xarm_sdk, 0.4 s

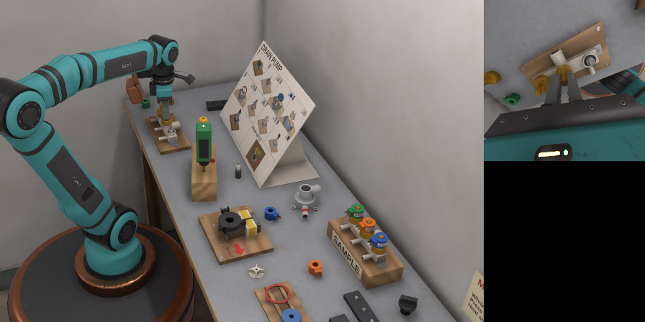R 361 53 82, 0 0 -100, -65 -76 0, 13. Camera -685 -1194 1112, 60 53 -60, 67 -74 2
arm.set_servo_cartesian([361.3, 53.4, 82.2, 179.9, -0.1, -40.9])
arm.set_gripper_position(101)

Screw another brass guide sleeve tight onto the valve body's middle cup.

arm.set_servo_cartesian([360.8, 53.1, 80.4, 180.3, 0.0, -98.1])
arm.set_gripper_position(0)
